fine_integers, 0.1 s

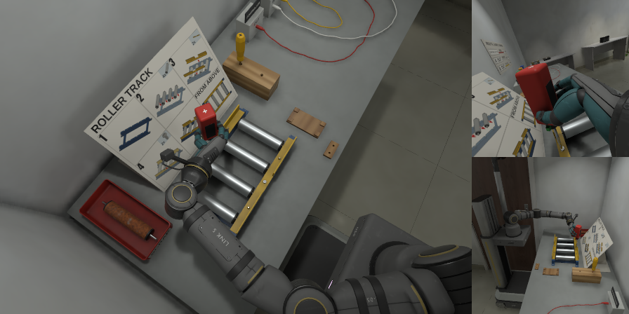R 634 -45 195, 69 -55 -46, -58 -81 9, 36, tips 13 17 104, 17 66 107, -2 65 109. Base. Camera 404 176 813, 19 -30 -94, -84 -54 0
63431,-4519,19542,22983,-6772,13480,3600,1342,1663,10419,1724,6582,10673,-153,6464,10882,0,0,0

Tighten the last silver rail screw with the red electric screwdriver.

63363,-4506,18918,22978,-6772,13489,2101,1523,4089,9713,1719,5002,10427,28,5415,10657,-5,1,0
